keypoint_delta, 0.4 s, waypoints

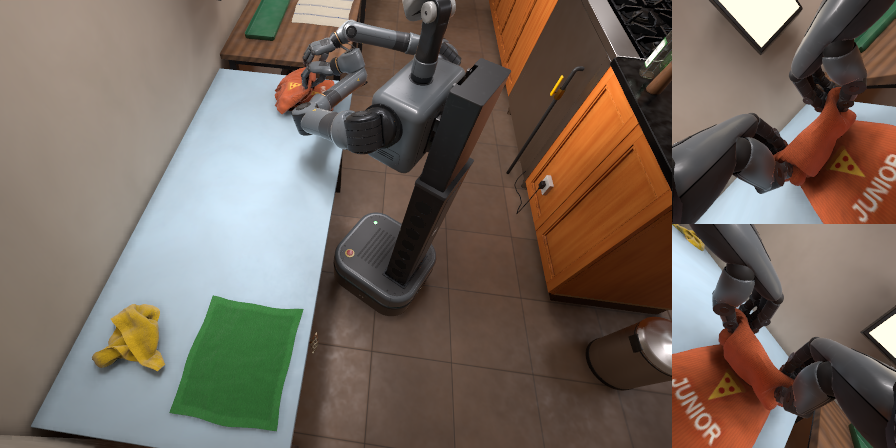R -84 923 1404, -40 91 -2, -86 -39 -33, 3, tips 18 41 121, 25 61 124, 6 61 125, -13 56 121. L -84 920 1283, -40 91 -2, 88 38 -26, 3, tips 18 -43 121, 25 -63 125, 6 -62 125, -14 -58 121. Base. Camera 1841, 2 84 54, 100 -2 0

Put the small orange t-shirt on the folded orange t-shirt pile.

R536528501495499499503502502t502518492i499485495m500492496r500500500 L536528500496499500504502498t502482492i499516494m500508497r500501500 B500500500
